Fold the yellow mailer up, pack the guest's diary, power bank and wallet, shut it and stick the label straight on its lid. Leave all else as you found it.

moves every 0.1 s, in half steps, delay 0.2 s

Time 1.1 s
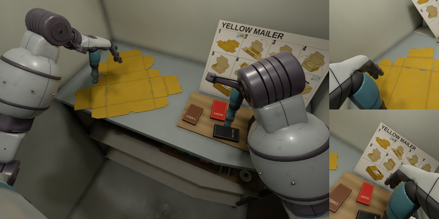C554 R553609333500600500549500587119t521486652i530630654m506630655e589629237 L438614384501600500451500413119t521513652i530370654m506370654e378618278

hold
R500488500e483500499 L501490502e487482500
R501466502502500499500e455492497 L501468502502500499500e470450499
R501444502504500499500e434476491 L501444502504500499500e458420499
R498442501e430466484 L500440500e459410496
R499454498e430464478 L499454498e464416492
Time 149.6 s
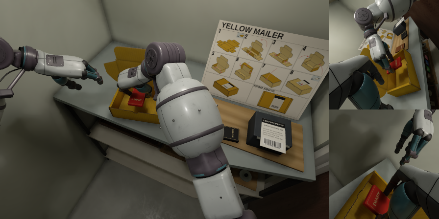C554 R470622359503595530402498518034t520518653i522591655m509556579e533607244 L430606355510592537403517483038t521482653i521402655m508446593e349611249

hold
hold
hold
R500498500
hold
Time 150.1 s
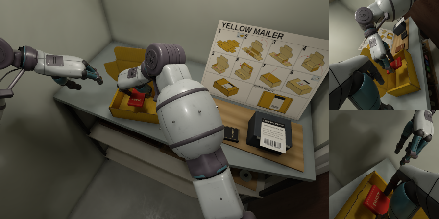C554 R470622359503595531402497518034t520518653i522591655m509556579e533607243 L430606356510592537403517483038t521482653i521402655m508446593e349611249

hold
hold
R502534508
R502568514
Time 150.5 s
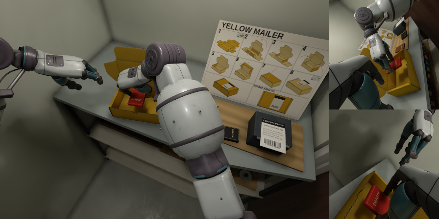C554 R470622359503595531402497518034t520518653i522591655m509556579e533607243 L430606355510592537403517483038t521482653i521402655m508446593e349611249

R503588516 L500500500
R500574515
R500558508
R501548502t500513499i502487498
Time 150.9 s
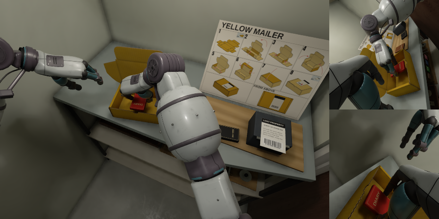C554 R470633361503595531402497518034t520518653i522591655m509556579e531609242 L430607355510592537403517483038t521482653i521402655m508446593e349611249

R501528497t500504500i501496500
Rt500499500i500501500
hold
Rt501499500 L500502500
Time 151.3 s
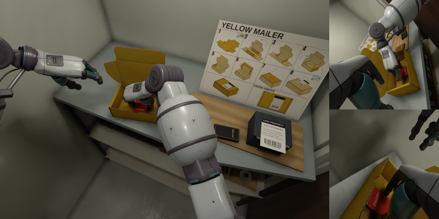C554 R470643362503595531402497518035t519518653i522591655m509556579e530611240 L430606355510592537403517483038t521482653i521402655m508446593e349611249

Rt501499500i499500500
Rt501497500i500502500
Rt502493500i500509500m500499504
Rt502493500i500510499m500498508
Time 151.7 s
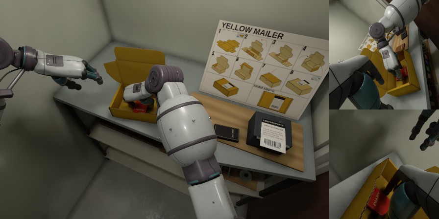C554 R470643362503595531402497518037t519517653i522593655m509556579e530611240 L430606355510592537403517483038t521482653i521402655m508446593e349611249

Rt503493500i500507500m500498509
Ri500502500m500499509
Ri500499500m500500506
Rt502499500m500501504
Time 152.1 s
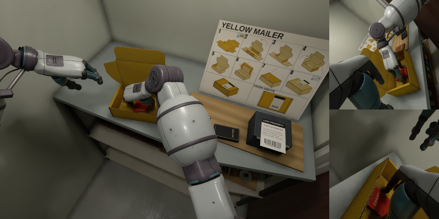C554 R470643362503595531402497518046t520511653i522602654m509554586e530611240 L430606355510592537403517483038t521482653i521402655m508446593e349611249

hold
hold
R499456490t502495500i500505500m500500501
R498412480t502497500i500503500e512492505
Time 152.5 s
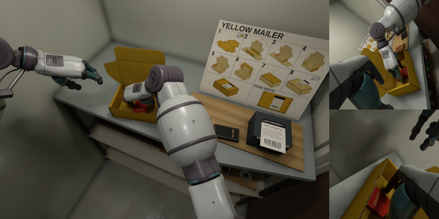C554 R470643362503595531402497518048t521510653i522601654m509555592e530611240 L430606355510592537403517483038t521482653i521402655m508446593e349611249

R506388471t500499500
R520406462t499503500
R551438457t499504500
R583464457498500501500
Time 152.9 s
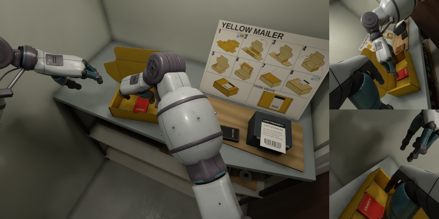C554 R471627357503595532402497518052t523507653i522605654m509554593e532609241 L430606355510592537403517483038t521482653i521402655m508446593e349611249

R605486455
R612488455
R606492457500506500500
R593494463500512500500e551504449
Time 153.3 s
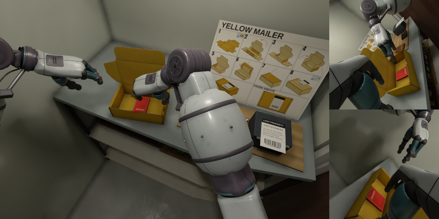C554 R487620349503595531402497518049t522510653i522605654m509554593e544609234 L430606355510592537403517483038t521482653i521402655m508446593e349611249

R575498472498522501500e533510452
R559498482498532501500
R548498487499538498500
R545500488499540498500
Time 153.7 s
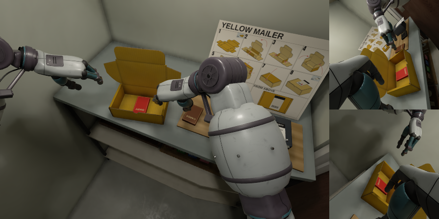C554 R505619342506595531404497528049t522510653i522605654m509554593e555610224 L430606355510592537403517483038t521482653i521402655m508446593e349611249

R545500488500542500500
R545500488500542500500
R543500489500542500500
R543500491499542498500
